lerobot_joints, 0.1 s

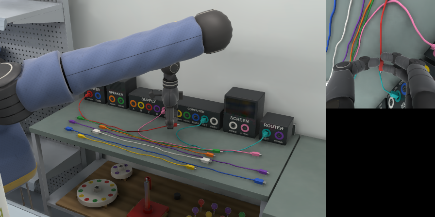R joints 107 37 -118 106 -70 8 119, 755 -217 42, 1 0 -100, 80 60 1, 2, tips 0 -13 158, 15 9 161, -15 16 158. Torso joints 676. Base. Camera -396 -1181 824, 68 60 -42, 65 -76 -2
{"j1.pos": 107.1, "j2.pos": 37.5, "j3.pos": -117.7, "j4.pos": 105.5, "j5.pos": -70.0, "j6.pos": 7.8, "j7.pos": 119.3, "grip.pos": 2, "thumb_x.pos": 0.0, "thumb_y.pos": -12.8, "thumb_z.pos": 158.0, "index_x.pos": 15.2, "index_y.pos": 8.9, "index_z.pos": 160.7, "middle_x.pos": -15.2, "middle_y.pos": 15.5, "middle_z.pos": 158.4, "t1.pos": 675.6, "forward.pos": 0.0, "left.pos": 0.0, "turn_left.pos": 0.0}

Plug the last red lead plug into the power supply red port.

{"j1.pos": 107.4, "j2.pos": 37.1, "j3.pos": -117.5, "j4.pos": 105.5, "j5.pos": -70.1, "j6.pos": 8.1, "j7.pos": 118.2, "grip.pos": 0, "thumb_x.pos": 0.0, "thumb_y.pos": 7.4, "thumb_z.pos": 142.7, "index_x.pos": 15.2, "index_y.pos": -11.8, "index_z.pos": 147.2, "middle_x.pos": -15.2, "middle_y.pos": -0.3, "middle_z.pos": 149.0, "t1.pos": 675.8, "forward.pos": 0.0, "left.pos": 0.0, "turn_left.pos": 0.0}
